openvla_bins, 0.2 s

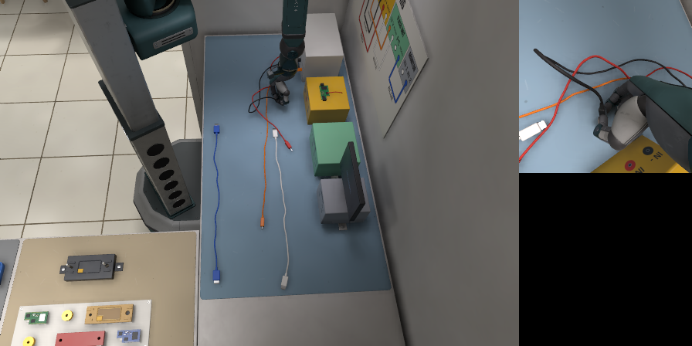R 79 -237 1322, 20 86 47, -41 -36 83, 1, tips 18 34 106, 19 55 108, 7 45 63. Base. Camera 1076, 1 -47 -88

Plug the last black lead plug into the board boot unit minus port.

142 122 140 129 120 113 0 128 128 128 128 128 128 128 128 128 128 128 128
